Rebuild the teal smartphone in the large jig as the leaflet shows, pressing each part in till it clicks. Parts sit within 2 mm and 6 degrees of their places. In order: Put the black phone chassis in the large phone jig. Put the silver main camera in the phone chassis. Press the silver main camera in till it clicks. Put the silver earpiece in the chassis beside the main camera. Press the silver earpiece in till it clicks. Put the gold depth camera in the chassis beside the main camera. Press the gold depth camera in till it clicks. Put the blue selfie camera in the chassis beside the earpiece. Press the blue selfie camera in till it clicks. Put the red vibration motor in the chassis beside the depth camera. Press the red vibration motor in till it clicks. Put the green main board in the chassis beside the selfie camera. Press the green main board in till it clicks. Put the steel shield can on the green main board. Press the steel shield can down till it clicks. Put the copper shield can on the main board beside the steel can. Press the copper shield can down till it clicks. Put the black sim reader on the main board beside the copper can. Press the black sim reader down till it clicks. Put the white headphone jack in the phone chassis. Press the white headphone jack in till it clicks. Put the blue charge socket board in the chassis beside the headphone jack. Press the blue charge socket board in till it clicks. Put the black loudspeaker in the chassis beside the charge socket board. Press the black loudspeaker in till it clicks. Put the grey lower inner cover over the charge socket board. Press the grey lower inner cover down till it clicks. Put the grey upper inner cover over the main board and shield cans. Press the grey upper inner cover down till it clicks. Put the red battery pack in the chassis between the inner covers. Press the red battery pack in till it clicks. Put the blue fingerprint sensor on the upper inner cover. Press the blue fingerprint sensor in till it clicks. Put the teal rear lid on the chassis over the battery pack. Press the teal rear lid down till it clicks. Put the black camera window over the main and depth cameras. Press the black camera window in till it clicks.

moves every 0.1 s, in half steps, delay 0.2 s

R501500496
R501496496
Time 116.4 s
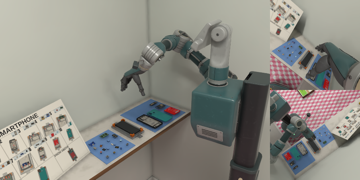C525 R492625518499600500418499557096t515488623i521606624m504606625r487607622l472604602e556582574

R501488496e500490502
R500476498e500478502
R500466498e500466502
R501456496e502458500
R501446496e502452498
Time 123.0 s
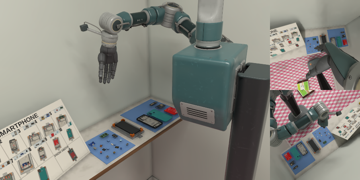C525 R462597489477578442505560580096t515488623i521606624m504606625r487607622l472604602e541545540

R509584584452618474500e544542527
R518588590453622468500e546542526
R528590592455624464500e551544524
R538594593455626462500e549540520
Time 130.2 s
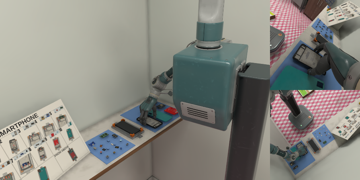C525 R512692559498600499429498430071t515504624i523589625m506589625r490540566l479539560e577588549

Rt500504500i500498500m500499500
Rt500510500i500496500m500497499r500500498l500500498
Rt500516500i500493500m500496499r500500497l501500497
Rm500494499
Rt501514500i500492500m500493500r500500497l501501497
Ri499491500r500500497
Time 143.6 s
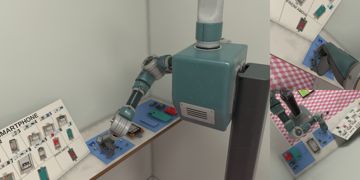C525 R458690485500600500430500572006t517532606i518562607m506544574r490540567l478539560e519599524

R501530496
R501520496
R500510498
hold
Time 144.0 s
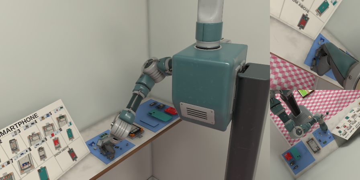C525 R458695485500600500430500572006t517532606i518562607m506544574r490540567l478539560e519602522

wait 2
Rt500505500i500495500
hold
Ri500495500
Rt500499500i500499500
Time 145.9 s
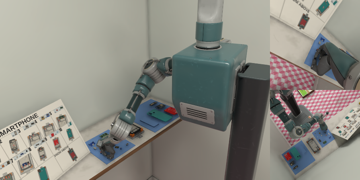C525 R458693485500600500430500572001t518534607i518557608m506544566r491540559l479540553e520600523

R510478587e542464551
R514492604e551470551
R511498605e553474547
R512500603e550476541
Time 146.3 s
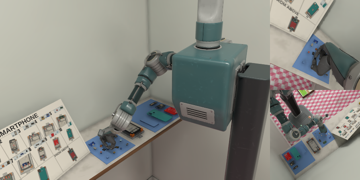C525 R460687499500600500430500572001t518534607i518557608m506545565r490541558l478541552e527593533

R512498603e549478536
R512498603e547480532
R511498605e542480527
R512500603e539482523
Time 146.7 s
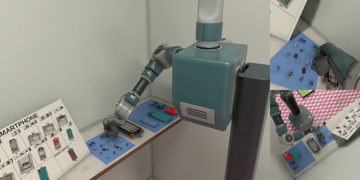C525 R462687520500600500430500571001t518534606i518557608m506544564r490541558l478541552e536589540

R512498601e532488517
R510500589500500502500e534496516
R510506575e531510511
R508512550e522522504
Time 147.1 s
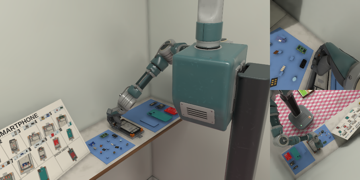C525 R464687541500600500430500572001t518534606i518557608m506544564r490541558l478541552e544586544

R503512529500502500500
R502510511
hold
hold
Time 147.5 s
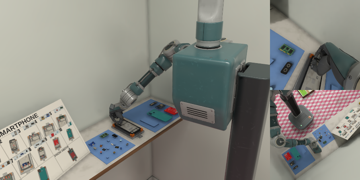C525 R465689551500600499431500572001t518534606i518557608m506544564r490541558l478541552e546589544

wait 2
R500500498
R498502498500502500500
R499504496
R499504496
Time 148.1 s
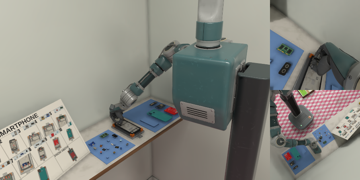C525 R465690551500600499431500572001t518534606i518557608m506544564r490541558l478541552e546589544

hold
hold
hold
Rt500502499i500498499
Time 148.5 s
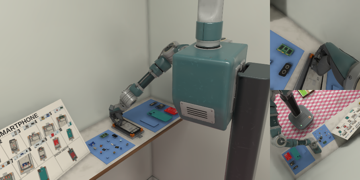C525 R465691551500600499431500573001t518534607i518557608m506544564r490541558l478541552e546590544

Rt500499500i500499500
Ri500501500
Rt500498500i500502500
Rt500498500i500503500
Rt500499500
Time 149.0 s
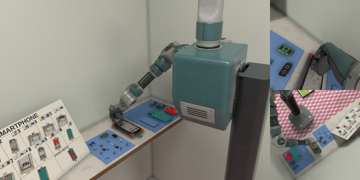C525 R465691551500600499431500573003t518533606i518558608m506544564r490541558l478541552e546590544

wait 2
R502494498
R502488498
R500486498i499501500m500499503r500500502l500499502
R501492496t500501500m500499506r500499504
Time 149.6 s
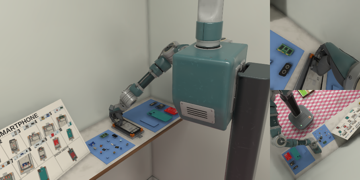C525 R465690551500600499431500573005t518532606i518560608m506544564r490541558l478541552e546589544

Ri500501500m500500506l501497503
Rm500500503l501498503
Rm500500502r500500502l501499503
Rm500500502r500500502l500500502
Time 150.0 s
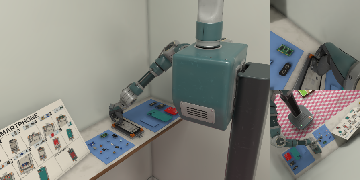C525 R465689551499600499431500573004t518533606i518561608m506544570r490540561l479539555e547589544

Rm500500502r500500502l500500502
R500498500m500500502r500500502l500500502
R493502505m500500502r500500502
R486506512502498500500r500500502l500500501
R486508510502496500500
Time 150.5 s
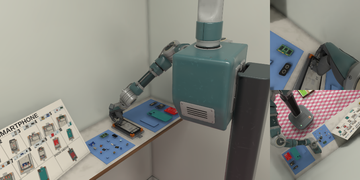C525 R465689552500600499431500573004t518533606i518561608m506543573r490540564l479539558e546589544

R493506507
R498506500
R502508498
R503516494
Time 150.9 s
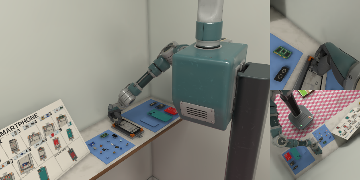C525 R463691554500600500430500571004t518533606i518561608m506543574r490540566l478539559e545590543

R505526495
R505530495
R507528497t501498504
R504528499t502497505
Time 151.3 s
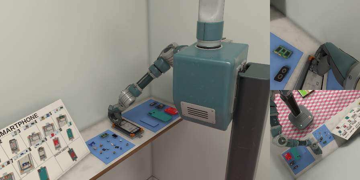C525 R463692553499600500430499571002t517535603i518561608m506543574r490540566l478539559e544592542

R504526499t502496506
Rt502495507
Rt502494508
Rt502493509
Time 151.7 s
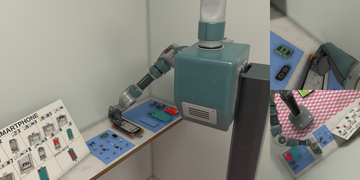C525 R463692553499600500430499571001t517536601i518561608m506543574r490540566l478539559e544592542

R504516499e496502499
R504496499t503492510
R508482487t503491510
R516476464t502490508
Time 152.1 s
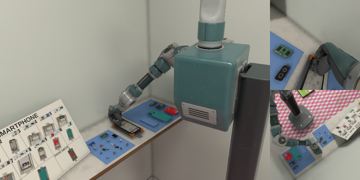C525 R463692553499600500430500571002t518536605i518561608m506543574r490540566l478539559e544590543

R527478433
R535484406e519494507
R542492393t499504496e510504502
R542498391t498507494e506510499
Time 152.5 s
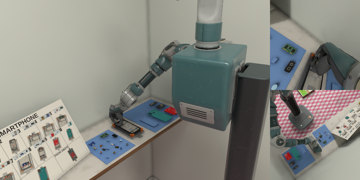C525 R468688543499600500430500571011t519526613i518561608m506543574r490540566l478539559e548589545

R542500393e501516496
R542502391t499503497
R539506399
R534514412
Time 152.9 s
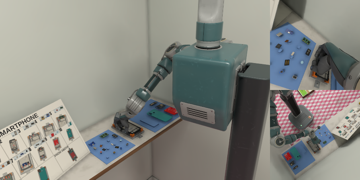C525 R476687522499600500430499572005t517533607i518561608m506543574r490540566l478539559e548592544

R525520435e486528486
R514526462e486520488
R507522483
R503512494
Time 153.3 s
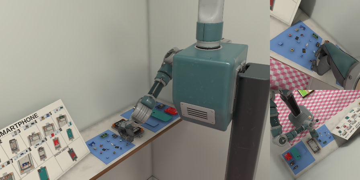C525 R481691508499600500430500571004t517533606i518561608m506543574r490540566l478539559e546598541

hold
hold
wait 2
R500506498
R500510498
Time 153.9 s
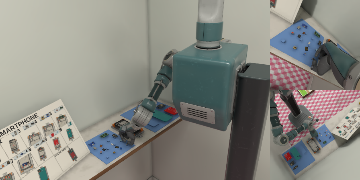C525 R481693508499600500430500572004t517533606i518561608m506543574r490540566l478539559e545599541

R501512496
R501508496
hold
hold
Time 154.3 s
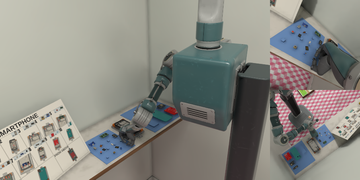C525 R481695508500600500430500572004t517533606i518561608m506543574r490540566l478539559e545600540

hold
Rt500503500i500495500
hold
Rt500503500i500495500
Rt500502500i501495500
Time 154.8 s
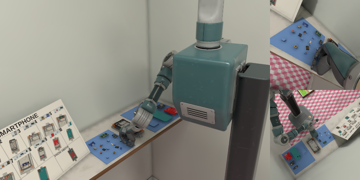C525 R481695508499600500430500572001t517535606i518558608m506543574r490540566l478539559e545600540

Rt500502500i501495499
Rt500502500
R500500498t500500499i500498499
Rt501502498i501497498m500500498r500500498l501501499
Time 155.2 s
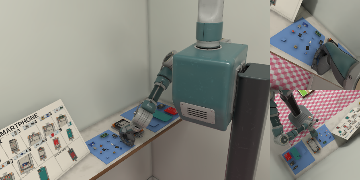C525 R481695508499600500430500572000t517536607i519554608m507543574r490540566l478539559e545600540

Rt501503497m500500497r500500497l501501497
Rt501505498i501496498m500500497
Rm500500497r500500497l501500498
Rm500500497r500500497l500500498
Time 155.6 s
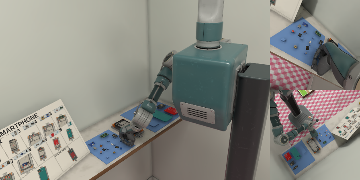C525 R481695508499600500430500572000t518536606i520553608m507543571r490540563l479540557e545600540

Rm500500497l500500498
Rm500500497r500500497l500500498
hold
Rm500500497r500501498l500501498
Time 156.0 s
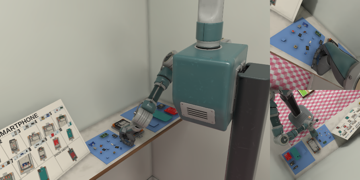C525 R481695508499600500430500572000t518536607i520553608m507544567r490540560l479540554e545600540

R500500498
hold
Rm500501499r500501499l500501499
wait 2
R500494498
R500484500
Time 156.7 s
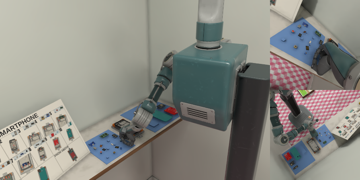C525 R481695508499600500430500572000t518536607i520553608m507544564r490542558l478541552e545600540

R496466513
R491456533
R481464566498500500500e521456522
R475480593e521458520
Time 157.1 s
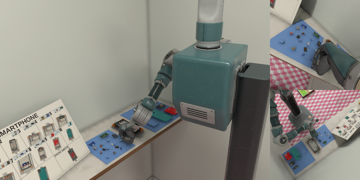C525 R480690511499600500430500572000t518536607i520554608m507545564r490542558l478541552e547596542

R470492611e523464518
R472496611e518474513
R470498611e509480508
R470498609e501482504
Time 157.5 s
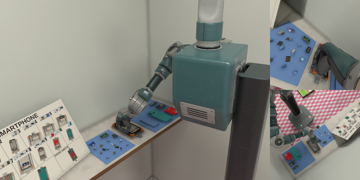C525 R475687532500600499430501571000t518536607i520554608m507545564r490542558l478541552e551589546

R474500597e494488501
R479504582
R485510554
R493514531
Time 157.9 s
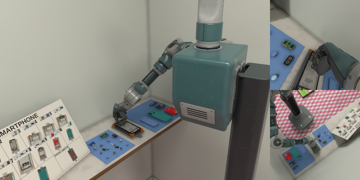C525 R470688552500600499430501571000t518536607i520554608m507545564r490542558l478541552e550587546

R496510510
R500504502
hold
hold
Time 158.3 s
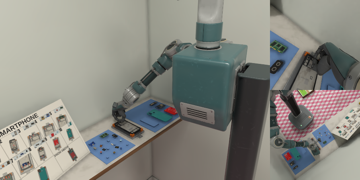C525 R468690556500600499430501571000t518536607i520554608m507545564r490542558l478541552e549588545

hold
R501502496
R499506496
hold
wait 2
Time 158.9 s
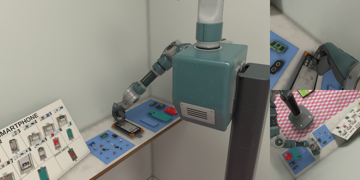C525 R468691556500600499430500571000t518536607i520553608m507545564r490542558l478541552e549589545

R503500496
R503498496
hold
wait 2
Rt501502498i500498499
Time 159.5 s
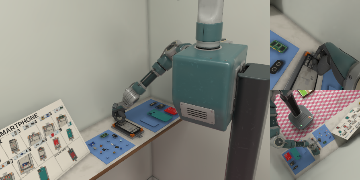C525 R468691556500600499430500571000t518536607i520553608m507545564r490542558l478541552e549589545

R501498496t500499500i500499500
Ri500501500
Rt500498500i500502500
Rt500497500i500504500
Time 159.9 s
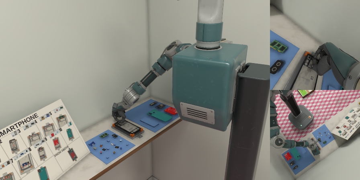C525 R468691556500600499430500571000t518535607i520553608m507545564r490542558l478541552e549589545

Rt500496500i499507500m500499505r500498503l501498503
Rt500499500m500499507r500497504
Rm500499507r500499506l500499505
Ri499501500m500500505l500500504
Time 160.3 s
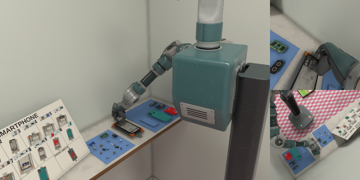C525 R468691556500600499430500571005t518532607i519560608m507543568r490540560l479540554e549589545

Rm500500503r500501503l500500504
R500494498m500500502r500500502l500500502
R500488498r500500502
R500488498l500500501
